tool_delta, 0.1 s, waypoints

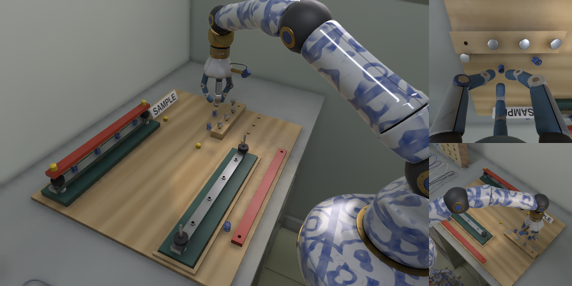R 36 492 874, 0 100 0, -83 0 -56, 21, tips 0 -19 147, 16 9 146, -16 9 146. Base. Camera 564, 4 61 79, 100 -6 0

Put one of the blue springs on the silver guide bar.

R500501521500500500501t500500499i500500500m500500500 B500499500
